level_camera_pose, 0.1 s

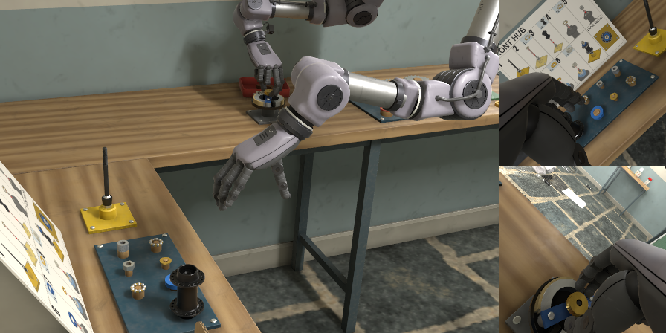R 87 657 1918, 0 100 0, 58 0 -81, 33, tips 15 23 124, 23 71 125, 5 71 125, -11 40 66, -27 38 59. L 32 564 1078, 0 100 0, 98 0 22, 96, tips 15 12 123, 26 -105 124, 5 -106 125, -16 -106 122, -40 -102 103. Base. Camera 1524, 2 43 90, 100 -5 0
R522664729500600500558500419033t500500500i500500500m500500500r500500500l500500500 L508641520500600500598500522096t500500500i500500500m500500500r500500500l500500500 B500500500

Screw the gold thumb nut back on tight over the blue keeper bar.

R522664729500600500558500418027t500505500i500497500m500495500r500500499
